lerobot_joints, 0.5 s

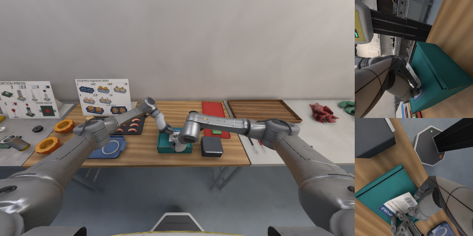R joints 55 36 -70 104 -128 64 61, 545 13 1014, 75 42 -50, -56 1 -83, 5, tips 16 36 134, 16 69 135, 7 47 80, -11 43 71. L joints 56 27 -65 45 -58 86 9, 618 35 997, 14 -67 -73, 99 17 3, 0, tips 17 -40 134, 18 -59 135, 7 -47 80, -11 -44 72. Torso joints 924. Base. Head 0 46. Camera 136 -1 1624, 70 0 -72, 0 -100 0
{"right_j1.pos": 55.3, "right_j2.pos": 35.8, "right_j3.pos": -69.9, "right_j4.pos": 104.4, "right_j5.pos": -128.3, "right_j6.pos": 64.1, "right_j7.pos": 61.1, "right_grip.pos": 5, "right_thumb_x.pos": 16.2, "right_thumb_y.pos": 36.4, "right_thumb_z.pos": 133.9, "right_index_x.pos": 16.3, "right_index_y.pos": 68.5, "right_index_z.pos": 135.4, "right_middle_x.pos": 6.7, "right_middle_y.pos": 46.7, "right_middle_z.pos": 79.9, "right_ring_x.pos": -10.6, "right_ring_y.pos": 43.2, "right_ring_z.pos": 71.4, "left_j1.pos": 55.9, "left_j2.pos": 27.5, "left_j3.pos": -65.2, "left_j4.pos": 45.3, "left_j5.pos": -58.3, "left_j6.pos": 85.6, "left_j7.pos": 8.9, "left_grip.pos": 0, "left_thumb_x.pos": 16.9, "left_thumb_y.pos": -40.4, "left_thumb_z.pos": 133.8, "left_index_x.pos": 17.6, "left_index_y.pos": -59.0, "left_index_z.pos": 134.6, "left_middle_x.pos": 7.2, "left_middle_y.pos": -47.0, "left_middle_z.pos": 79.8, "left_ring_x.pos": -10.6, "left_ring_y.pos": -43.8, "left_ring_z.pos": 71.5, "t1.pos": 924.0, "forward.pos": 0.0, "left.pos": 0.0, "turn_left.pos": 0.0, "pan.pos": -0.1, "tilt.pos": 45.8}

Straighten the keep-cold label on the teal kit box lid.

{"right_j1.pos": 55.1, "right_j2.pos": 35.8, "right_j3.pos": -70.0, "right_j4.pos": 105.1, "right_j5.pos": -128.6, "right_j6.pos": 64.5, "right_j7.pos": 61.7, "right_grip.pos": 3, "right_thumb_x.pos": 16.5, "right_thumb_y.pos": 36.4, "right_thumb_z.pos": 133.9, "right_index_x.pos": 16.6, "right_index_y.pos": 64.1, "right_index_z.pos": 135.5, "right_middle_x.pos": 6.2, "right_middle_y.pos": 47.0, "right_middle_z.pos": 79.6, "right_ring_x.pos": -10.6, "right_ring_y.pos": 43.1, "right_ring_z.pos": 71.7, "left_j1.pos": 55.9, "left_j2.pos": 26.7, "left_j3.pos": -65.6, "left_j4.pos": 43.8, "left_j5.pos": -58.5, "left_j6.pos": 85.9, "left_j7.pos": 8.5, "left_grip.pos": 5, "left_thumb_x.pos": 15.9, "left_thumb_y.pos": -35.6, "left_thumb_z.pos": 135.8, "left_index_x.pos": 16.6, "left_index_y.pos": -68.0, "left_index_z.pos": 137.6, "left_middle_x.pos": 7.1, "left_middle_y.pos": -46.5, "left_middle_z.pos": 79.3, "left_ring_x.pos": -10.6, "left_ring_y.pos": -43.8, "left_ring_z.pos": 71.6, "t1.pos": 923.4, "forward.pos": 0.0, "left.pos": 0.1, "turn_left.pos": 0.0, "pan.pos": -0.2, "tilt.pos": 45.7}
